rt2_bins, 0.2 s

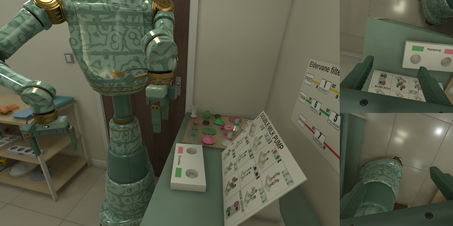R 362 -243 989, 0 0 -100, 0 -100 0, 110. L 518 114 1131, 0 1 -100, -87 49 1, 76. Base. Camera 976 12 1366, -88 25 -40, 27 96 0

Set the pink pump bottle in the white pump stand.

0 128 128 113 128 128 128 0 128 128 113 128 128 128 79 128 128 128
